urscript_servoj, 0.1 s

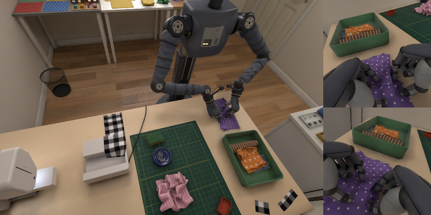R joints 33 26 -84 105 -2 -59 103, 415 47 764, 1 45 -89, 100 -3 0, 12, tips 17 27 124, 16 66 125, 6 43 72, -10 41 64, -21 39 58. L joints 23 49 -69 114 7 -42 88, 418 98 773, -1 -45 -89, -100 3 -1, 25, tips 15 -19 124, 15 -74 125, 6 -43 74, -10 -41 66, -22 -40 59. Torso joints 729. Base. Camera 874 -573 1677, -54 23 -81, 28 96 8
servoj([0.5827, 0.4518, -1.4613, 1.8401, -0.0410, -1.0271, 1.7918]) # right
rq_move(222) # right
set_thumb([0.017, 0.027, 0.124]) # right
set_index([0.016, 0.066, 0.125]) # right
set_middle([0.006, 0.043, 0.072]) # right
set_ring([-0.010, 0.041, 0.064]) # right
set_little([-0.021, 0.039, 0.058]) # right
servoj([0.4068, 0.8573, -1.2047, 1.9971, 0.1190, -0.7317, 1.5317]) # left
rq_move(188) # left
set_thumb([0.015, -0.019, 0.124]) # left
set_index([0.015, -0.074, 0.125]) # left
set_middle([0.006, -0.043, 0.074]) # left
set_ring([-0.010, -0.041, 0.066]) # left
set_little([-0.022, -0.040, 0.059]) # left
set_torso([0.729])
set_base([0.000, 0.000, 0.0000])

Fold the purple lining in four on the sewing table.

servoj([0.5805, 0.4499, -1.4633, 1.8307, -0.0453, -1.0245, 1.7923]) # right
rq_move(219) # right
set_thumb([0.015, 0.026, 0.124]) # right
set_index([0.015, 0.068, 0.125]) # right
set_little([-0.021, 0.040, 0.057]) # right
servoj([0.4099, 0.8591, -1.2047, 1.9985, 0.1243, -0.7323, 1.5300]) # left
rq_move(189) # left
set_ring([-0.010, -0.040, 0.066]) # left
set_little([-0.021, -0.040, 0.058]) # left
set_base([0.000, 0.000, -0.0001])
